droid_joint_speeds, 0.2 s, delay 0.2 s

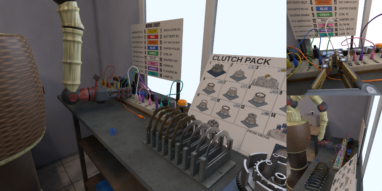R joints -12 50 78 62 -161 94 4, 588 30 68, 99 -12 -11, -12 -99 0, 11. Torso joints 410. Camera 104 -704 330, 59 74 -31, 77 -63 -3

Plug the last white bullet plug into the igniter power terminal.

[0.00, 0.03, -0.01, -0.02, 0.00, 0.00, 0.00, 1.00, 0.000]
